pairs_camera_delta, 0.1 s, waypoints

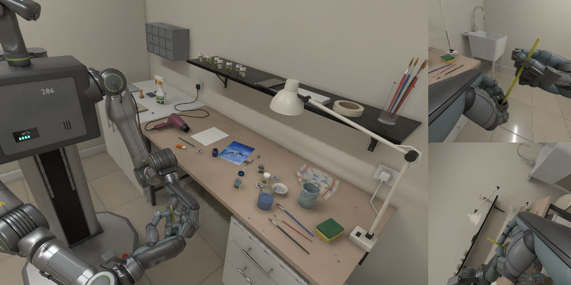R -114 190 692, 7 -67 74, 99 10 0, 0, tips 21 43 127, 22 65 130, 8 53 74, -12 50 67, -26 50 61. L -113 290 767, -20 97 -13, -97 -18 16, 25, tips 18 -32 148, 28 -73 149, 7 -75 149, -12 -51 67, -26 -50 61. Camera 795, 6 -85 -53

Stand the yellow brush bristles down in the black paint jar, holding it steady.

R: position x=-1 y=+3 z=-8 rotation rx=+0.0 ry=+0.1 rz=-0.1 grip=+11 thumb thumb_x=+0 thumb_y=-10 thumb_z=+2 index index_x=-1 index_y=+11 index_z=+0 middle middle_x=+0 middle_y=-2 middle_z=+8 ring ring_x=+0 ring_y=-1 ring_z=+2 little little_x=+1 little_y=-3 little_z=+4 | L: position x=+0 y=+0 z=+0 rotation rx=-0.2 ry=-0.5 rz=-0.2 grip=-14 thumb thumb_x=+1 thumb_y=-13 thumb_z=-3 index index_x=-1 index_y=+7 index_z=-2 middle middle_x=+0 middle_y=+6 middle_z=-2 ring ring_x=+0 ring_y=+0 ring_z=+0 little little_x=+0 little_y=+0 little_z=+0
